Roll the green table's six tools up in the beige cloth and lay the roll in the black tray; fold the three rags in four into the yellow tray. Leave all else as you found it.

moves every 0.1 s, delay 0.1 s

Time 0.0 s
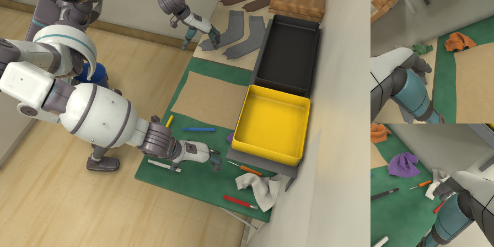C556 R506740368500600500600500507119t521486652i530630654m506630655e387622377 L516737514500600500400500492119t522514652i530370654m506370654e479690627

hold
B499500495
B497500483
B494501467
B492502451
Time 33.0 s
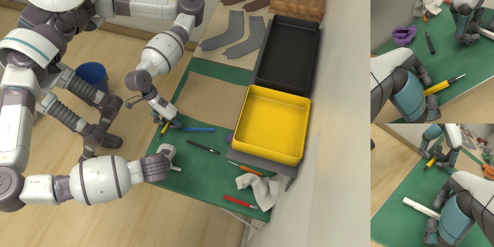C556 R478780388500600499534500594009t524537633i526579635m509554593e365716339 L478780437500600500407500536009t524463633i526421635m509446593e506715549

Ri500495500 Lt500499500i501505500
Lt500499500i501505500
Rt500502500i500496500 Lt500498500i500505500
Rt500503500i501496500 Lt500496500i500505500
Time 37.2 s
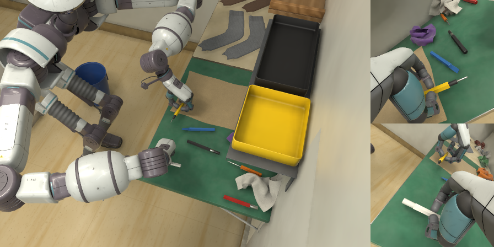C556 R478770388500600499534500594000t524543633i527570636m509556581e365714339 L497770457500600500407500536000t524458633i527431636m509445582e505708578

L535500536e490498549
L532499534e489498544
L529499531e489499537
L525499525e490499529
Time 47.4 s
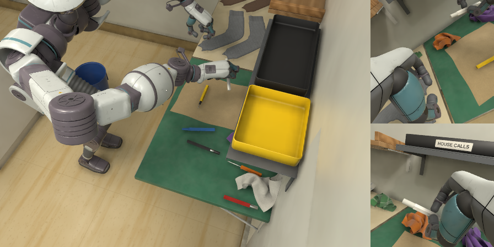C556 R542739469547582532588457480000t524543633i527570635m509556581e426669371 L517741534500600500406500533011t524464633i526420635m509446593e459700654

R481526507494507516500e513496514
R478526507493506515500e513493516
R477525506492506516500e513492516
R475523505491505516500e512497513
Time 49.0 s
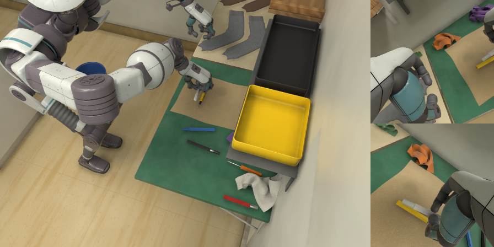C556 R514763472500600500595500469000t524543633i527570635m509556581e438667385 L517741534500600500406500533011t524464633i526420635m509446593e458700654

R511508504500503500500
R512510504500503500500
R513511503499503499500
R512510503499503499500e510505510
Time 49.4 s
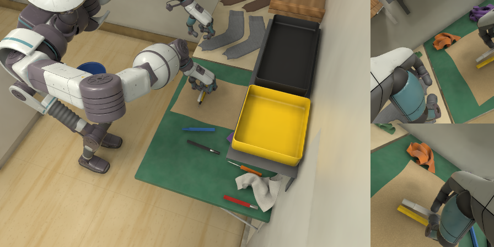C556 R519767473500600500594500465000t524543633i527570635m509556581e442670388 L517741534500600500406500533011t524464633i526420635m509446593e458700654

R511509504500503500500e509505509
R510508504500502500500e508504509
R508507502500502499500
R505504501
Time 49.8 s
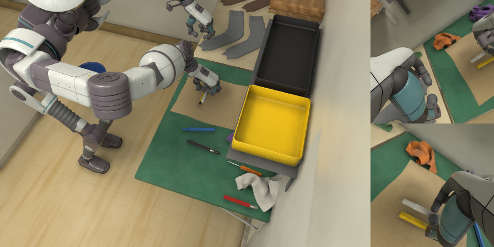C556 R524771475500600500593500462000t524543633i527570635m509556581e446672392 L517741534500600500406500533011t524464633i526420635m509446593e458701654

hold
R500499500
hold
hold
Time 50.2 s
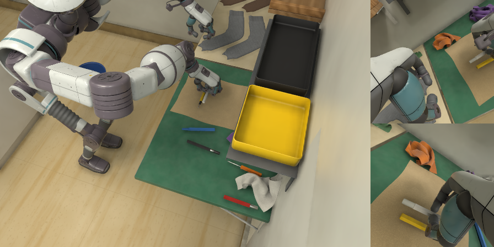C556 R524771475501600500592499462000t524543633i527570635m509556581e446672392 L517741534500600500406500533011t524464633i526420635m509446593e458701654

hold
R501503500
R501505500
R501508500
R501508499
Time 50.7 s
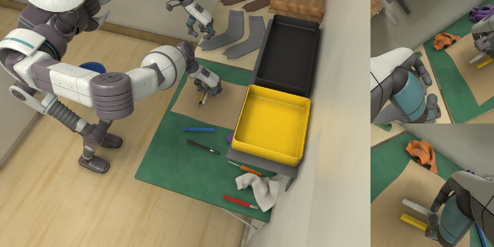C556 R524773475501600500592499462000t524543633i527570635m509556581e447673392 L517741534500600500406500533011t524464633i526420635m509446593e458701654

R501508499
R501506500
R500504500
hold
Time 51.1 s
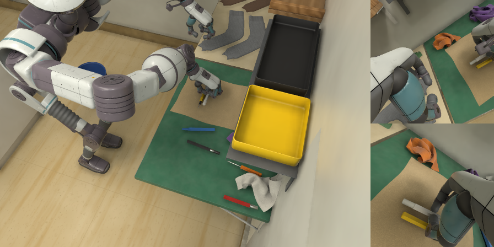C556 R525775475501600500592499462000t524543633i527570635m509556581e447675392 L517741534500600500406500533011t524464633i526420635m509446593e458701654

R500500500
hold
R500500500500500501500t500502499i500497498
Rt500501500i500499499
Rt500499500i500501500
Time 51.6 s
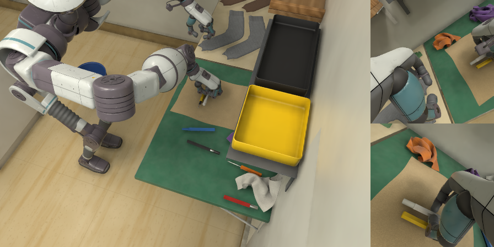C556 R525776475500600500592500462000t524543633i527570635m509556581e447675392 L517741534500600500406500533011t524464633i526420635m509446593e458701654

hold
Rt500499500i500501500
Rt500498500i500501500
Rt500496500i499503500
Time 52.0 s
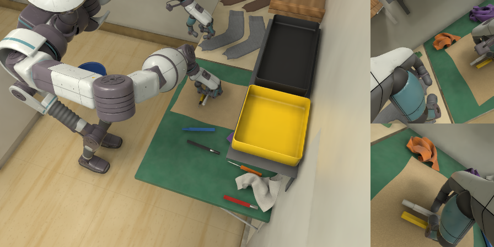C556 R525776475500600500592500462001t524542633i527571636m509556581e447675392 L517741534500600500406500533011t524464633i526420635m509446593e458701654

Rt500493500i499508500m500499504
Rt500495500m500499507
Rt500498500m500499509
Rm500500507
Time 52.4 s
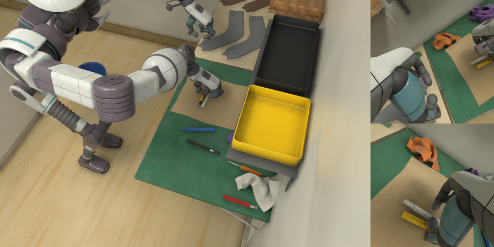C556 R525776475500600500592500462010t524536633i526579636m509554587e447675392 L517741534500600500406500533011t524464633i526420635m509446593e458701654

Rm500500505
Rm500500503
Rm500500502
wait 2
R500497500
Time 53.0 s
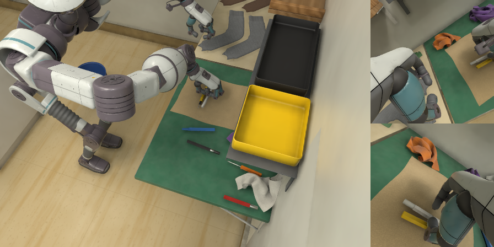C556 R525776475500600500592500462009t524537633i526579636m509554593e447675392 L517741534500600500406500533011t524464633i526420635m509446593e458701654

R500493500e498493500
R500488500e497491500
R500486500e496490499
R500487500e496492498
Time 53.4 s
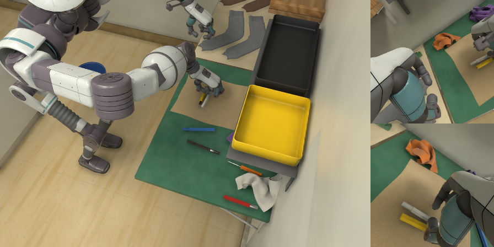C556 R525772475500600500592500462009t524537633i526579636m509554593e446672392 L517741534500600500406500533011t524464633i526420635m509446593e458700654

R501487500e496492498
R500490497500498500500e495493497
R499493493500496500500e492496491
R499494487500492500500e487497484
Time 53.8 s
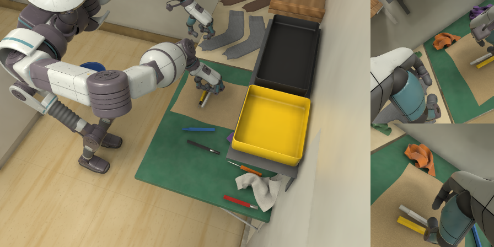C556 R525767473500600500593500464009t524537633i526579636m509554593e444669391 L517741534500600500406500533011t524464633i526420635m509446593e458700654

R499494482500489500500
R499494476500486500500
R498495474500484499500
R498495471501482499500e470503467
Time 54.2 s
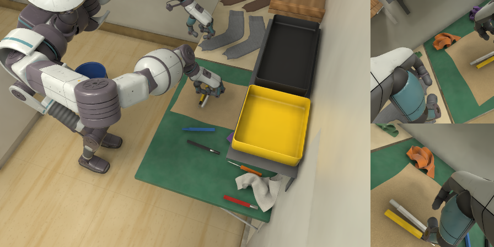C556 R524765465500600499598500483009t524537633i526579636m509554593e435670380 L517741534500600500406500533011t524464633i526420635m509446593e458700654

R498496469501480500500e469502469
R498496468500480500500e469502471
R498498468500481500500e471504474
R498498470501482500500
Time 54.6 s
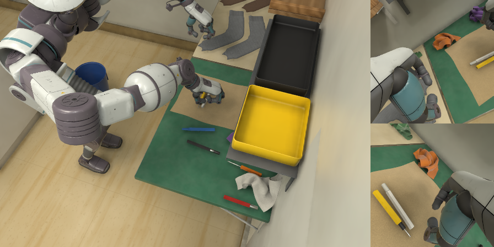C556 R523763452501600499599499511009t524537633i526579636m509554593e423671368 L517741534500600500406500533011t524464633i526420635m509446593e458700654

R498499472501482501500i500501500e476511478
R497500474500483501500
R497501474500483500500
R497501474500483500500
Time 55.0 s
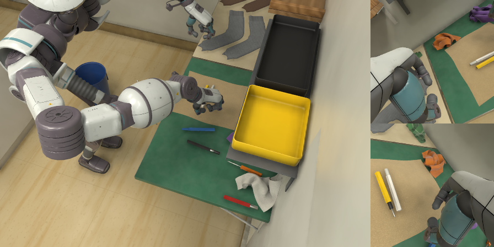C556 R522763441500600500593500536010t524537633i526580636m509554593e414675360 L517741534500600500406500533011t524464633i526420635m509446593e458700654

R497501473500482500500t500499500i500501500
R496502472500482500500
R496503471500481500500e486521487
R496503471500481500500t500499500e489523489
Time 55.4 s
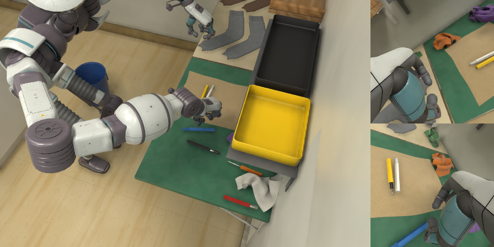C556 R520764429500600500581500558011t524536633i526581636m509554593e407682354 L517741534500600500406500533011t524464633i526420635m509446593e458700654

R497503472500481500500t500499500i500501500e490524490
R496503474500482500500e492524492
R496504475500483500500t500499500e496519495
R497504477500484500500
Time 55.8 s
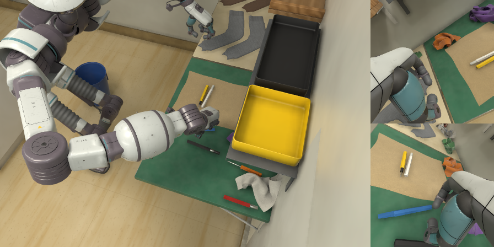C556 R519765418501600500563499577012t524535633i526582636m509554593e403691350 L517741534500600500406500533011t524464633i526420635m509446593e458700654

R497504479500485501500t500499500
R497505483499488501500
R499505486499490500500t500499500i499501500
R499505490499492500500t500499500
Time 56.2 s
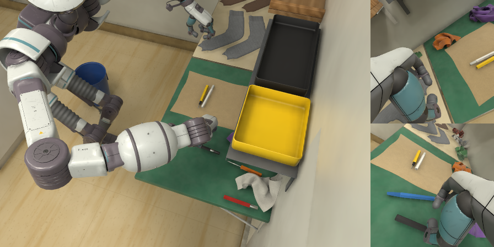C556 R517767411501600500548500588013t524535633i526582636m509554593e403697350 L517741534500600500406500533011t524464633i526420635m509446593e458700654

R500505493500494500500
R500507496500496501500
R500510498
R501511500500499500500
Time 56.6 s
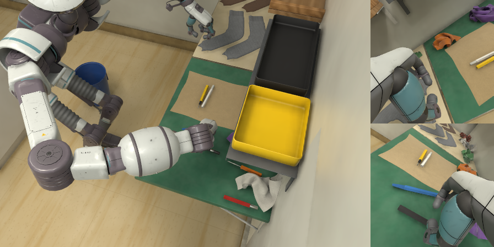C556 R517770409500600500542500591014t524534633i526583636m509554593e404699350 L517741534500600500406500533011t524464633i526420635m509446593e458700654

R501512500500499500500e502502501
R500511500
R500508500
hold
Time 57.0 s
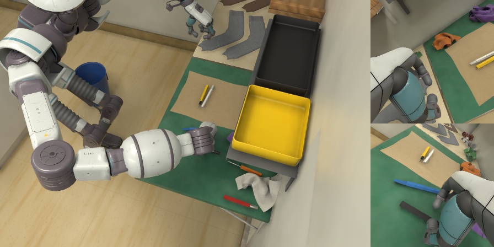C556 R517774409500600501541500591014t524534633i526583636m509554593e405701351 L517741534500600500406500533011t524464633i526420635m509446593e458700654

hold
hold
hold
R500503500
R500506500
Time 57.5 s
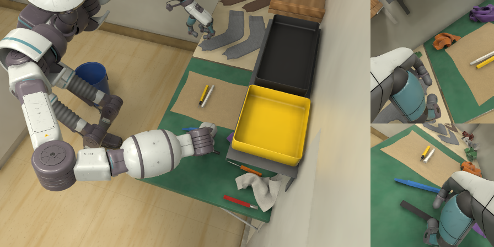C556 R517775409500600500541500591014t524534633i526583636m509554593e405701351 L517741534500600500406500533011t524464633i526420635m509446593e458700654

R500508500
R500508500
R500509500
R500508500
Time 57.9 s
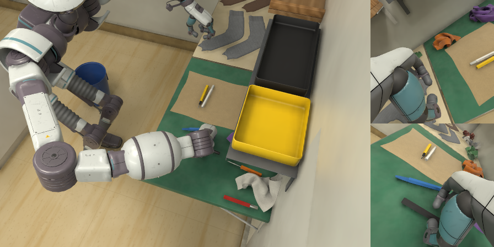C556 R517778409500600500541500591014t524534633i526583636m509554593e405703351 L517741534500600500406500533011t524464633i526420635m509446593e458700654

hold
hold
hold
Rt500503500i500496499
Rt500505500i501494500
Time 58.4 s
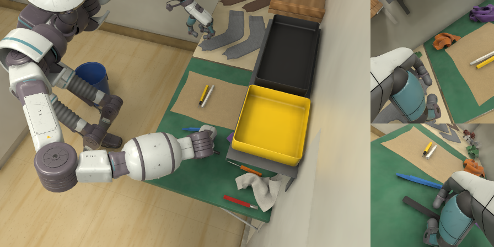C556 R517779409500600500541500591014t524534633i526582636m509554593e406703351 L517741534500600500406500533011t524464633i526420635m509446593e458700654

hold
Ri501495500
Ri500495500
Rt500501500i500495500
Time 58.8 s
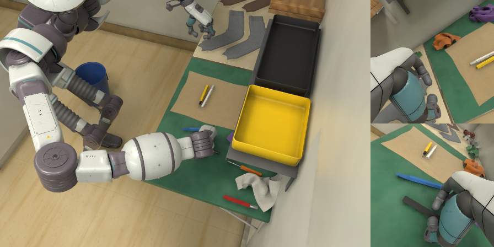C556 R517779409500600500541500591006t524539633i527576636m509554593e406703351 L517741534500600500406500533011t524464633i526420635m509446593e458700654

Rt500502500i500495500
Rt500504500i501495500
Rt500504500i501495500
Rt500500499i500499499
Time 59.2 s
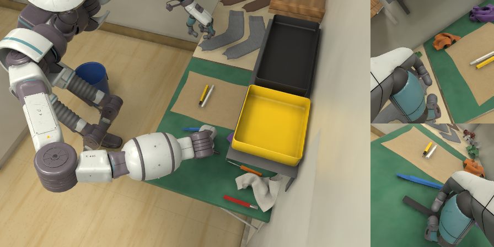C556 R517779409500600500541500591001t524541634i527571636m509554593e406703351 L517741534500600500406500533011t524464633i526420635m509446593e458700654

R500501500t500502499i500498498m500500499
R500502500t500503498i500497497m500499496
Rt501504498i501496498
Rt501504499m500500496
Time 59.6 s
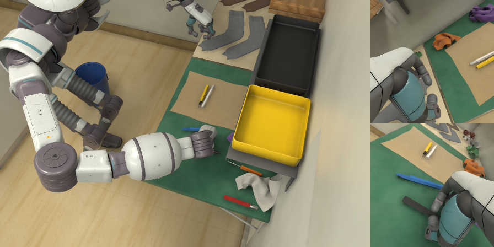C556 R517779409500600500541500591001t524541633i527570635m509554590e406704351 L517741534500600500406500533011t524464633i526420635m509446593e458700654

R500501500m500500496
R500502500m500500496
Rm500500496
R500501500
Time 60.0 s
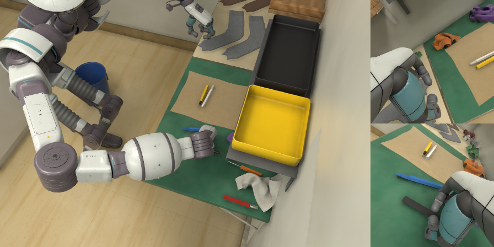C556 R517779409500600500541500591000t524541633i528570635m509554585e406704351 L517741534500600500406500533011t524464633i526420635m509446593e458700654

Ri500497499m500500497
hold
Rm500501497
hold
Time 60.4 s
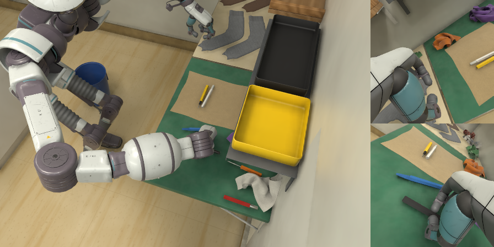C556 R517779409500600500541500591000t524541633i527570635m509555581e406704351 L517741534500600500406500533011t524464633i526420635m509446593e458700654

hold
R500500500
R500498500
R500495500
R500491500
R500488501
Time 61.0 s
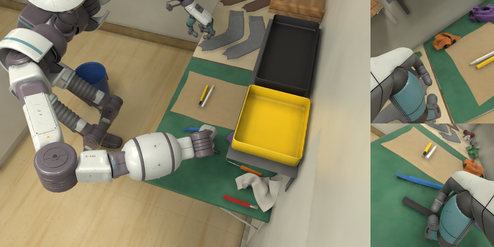C556 R517778409500600500541500591000t524542633i527570635m509555581e405703351 L517741534500600500406500533011t524464633i526420635m509446593e458700654

R500487502500502500500
R500486504499504500500
R500485505499506500500
R500486506500507500500e494487498
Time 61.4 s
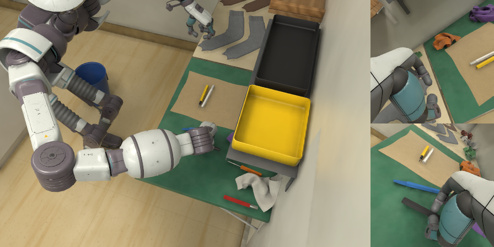C556 R517772410500600500545500589000t524542633i527570635m509555581e404700350 L517741534500600500406500533011t524464633i526420635m509446593e458700654

R499489507500508500500
R500493509500508500500
R501496511500509500500
R501498513501511500500
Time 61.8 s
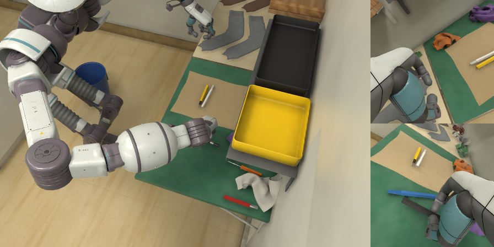C556 R517768413500600500555501584000t524542633i527570635m509555581e403696350 L517741534500600500406500533011t524464633i526420635m509446593e459701654

R502498516501512499500
R502498519500513499500e502483503
R504497522500515500500
R504498525500517500500
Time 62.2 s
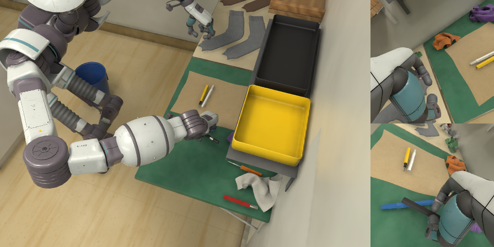C556 R518768420500600500569500572000t524542633i527570635m509555581e404689351 L517741534500600500406500533011t524464633i526420635m509446593e458700654

R504499527500517500500
R504498528500518500500
R505498529500519500500e517472516
R505499529500519499500e519474518
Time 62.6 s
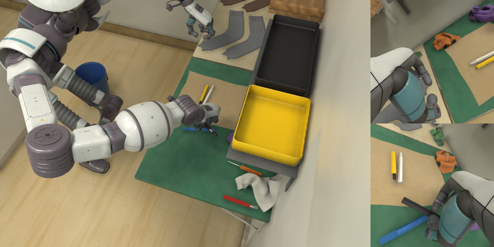C556 R520767431499600500585501552000t524542633i527570635m509555581e410680356 L517741534500600500406500533011t524464633i526420635m509446593e459700654

R505498530500519499500e519488515
R505499530500519500500e521502513
R506499530500520500500
R507499530500520500500
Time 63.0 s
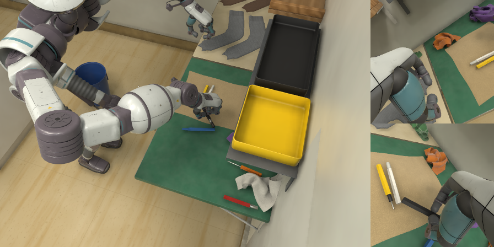C556 R523766445500600500597500524000t524542633i527570635m509555581e418677362 L517741534500600500406500533011t524464633i526420635m509446593e458700654

R506500530500519500500
R506499529500518500500
R505499527500517499500e526495524
R505500526500516499500e525493525
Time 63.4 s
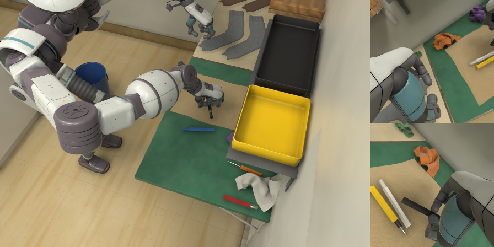C556 R525766455500600500600500501000t524542633i527570635m509555581e429676371 L517741534500600500406500533011t524464633i526420635m509446593e458700654

R505500524500515500500
R504500522500513501500
R504500519500512500500
R503501516500510500500
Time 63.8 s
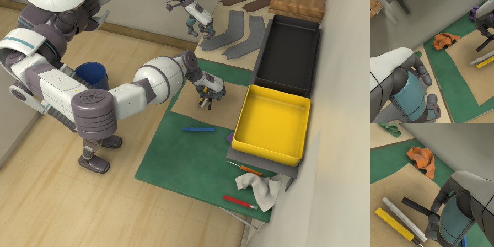C556 R527766465500600500598500480000t524542633i527570635m509555581e438675381 L517741534500600500406500533011t524464633i526420635m509446593e458700654

R503501513499508500500
R503503511499507500500
R503506509500506500500e511500514
R502510508500505500500
